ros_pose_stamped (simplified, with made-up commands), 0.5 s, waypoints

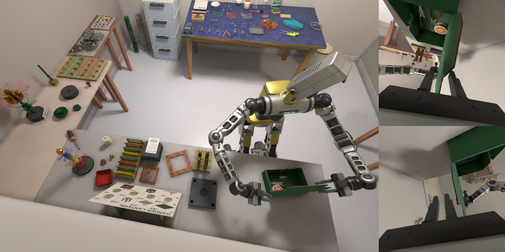R 564 -213 179, 25 87 -42, -96 28 0, 14. L 537 60 205, -3 -91 -42, 100 -3 0, 34. Base. Camera 685 -630 1232, -50 2 -86, 8 100 -2
right_pose: {position: {x: 0.5635, y: -0.2126, z: 0.1791}, orientation: {x: -0.507, y: 0.673, z: 0.325, w: 0.430}}
right_gripper: {position: 0.0142}
left_pose: {position: {x: 0.5374, y: 0.0604, z: 0.2052}, orientation: {x: 0.606, y: 0.587, z: -0.387, w: 0.373}}
left_gripper: {position: 0.0340}
base: {forward: 0.0000, left: 0.0000, turn_left: 0.000}

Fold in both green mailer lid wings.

right_pose: {position: {x: 0.5635, y: -0.2027, z: 0.1751}, orientation: {x: -0.506, y: 0.674, z: 0.325, w: 0.430}}
left_pose: {position: {x: 0.5373, y: 0.0528, z: 0.2022}, orientation: {x: 0.606, y: 0.587, z: -0.387, w: 0.373}}
base: {forward: -0.0001, left: 0.0000, turn_left: 0.000}
